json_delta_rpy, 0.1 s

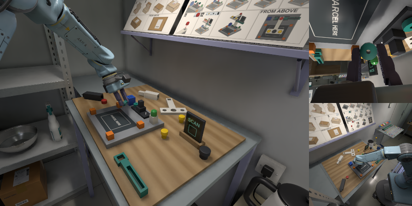R 573 -102 102, -9 -45 -89, 98 -19 0, 25. Camera 43 -358 392, 87 19 -44, 24 -97 5

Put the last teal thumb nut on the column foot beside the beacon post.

{"arm": {"position": {"x": -10.1, "y": -14.2, "z": -2.1}, "rotation": {"roll": 5.4, "pitch": -1.1, "yaw": -0.2}, "grip": 0.00}}
